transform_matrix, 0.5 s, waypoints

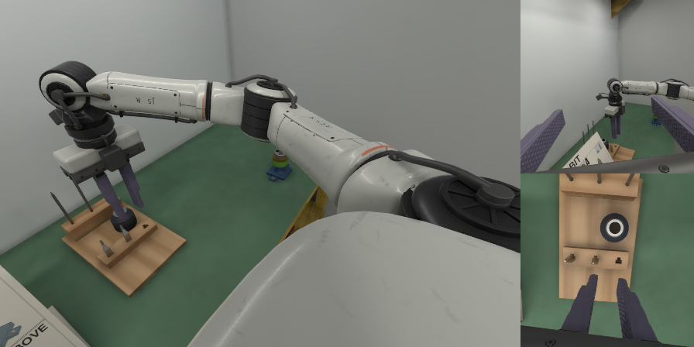R 555 -241 127, -1 0 -100, -6 -100 0, 29. L 381 177 472, 45 -89 -7, -88 -46 11, 128. Base. Head -58 38. Camera 116 -73 515, 42 -66 -62, -85 -53 0
right matrix: 0.998 -0.063 -0.011 0.555 -0.063 -0.998 0.001 -0.241 -0.011 0.000 -1.000 0.127; gripper: 0.029
left matrix: 0.127 -0.883 0.452 0.381 -0.015 -0.457 -0.889 0.177 0.992 0.106 -0.071 0.472; gripper: 0.128
base: 0.000 0.000 0.000
head: -1.009 0.668

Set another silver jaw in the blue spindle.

right matrix: 1.000 0.009 -0.002 0.566 0.009 -1.000 0.004 -0.215 -0.002 -0.004 -1.000 0.103
left matrix: 0.125 -0.890 0.439 0.381 -0.016 -0.444 -0.896 0.177 0.992 0.105 -0.070 0.472
